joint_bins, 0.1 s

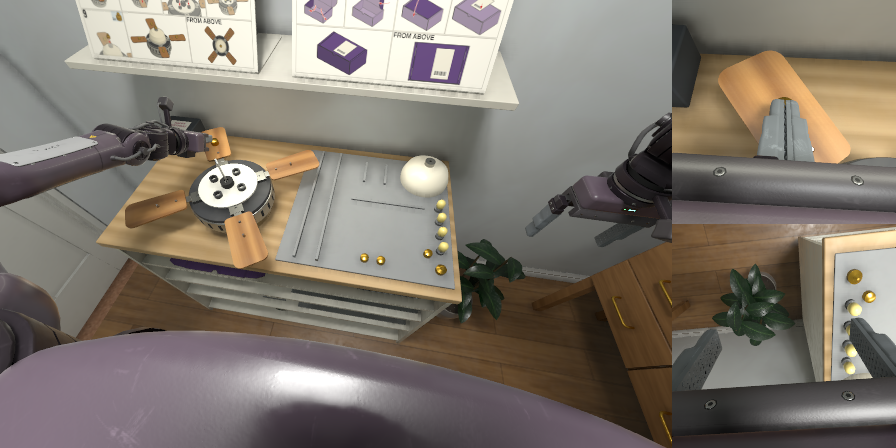R joints 146 61 -145 110 -79 21 129, 434 -356 1092, 0 0 -100, 0 100 0, 110. L joints 82 67 -111 67 -8 3 -84, 690 515 974, 81 -2 -58, -4 -100 -1, 0. Torso joints 798. Base. Head 10 57. Camera 124 14 1495, 53 10 -84, 18 -98 0

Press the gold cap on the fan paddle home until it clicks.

128 128 128 128 128 128 128 255 126 126 129 125 132 128 129 12 128 128 128 128 128 128
